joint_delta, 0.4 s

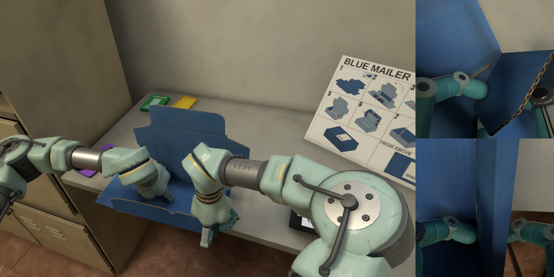R joints 121 21 -120 105 -89 82 -15, 462 -94 13, 1 -4 -100, -45 -89 3, 20, tips 0 -17 127, 14 12 131, -17 4 126. L joints 97 26 -91 109 -148 112 51, 548 102 5, 44 10 -89, 89 7 45, 1, tips 0 6 132, 15 3 130, -5 -2 132. Torso joints 133. Base. Camera 136 -226 615, 71 29 -64, 34 -94 -5

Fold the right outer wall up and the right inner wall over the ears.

R509497515497515509506495t500502502i496494497m503503502 L488493477503485502507512t500481485i475503482m520511477 B500500500
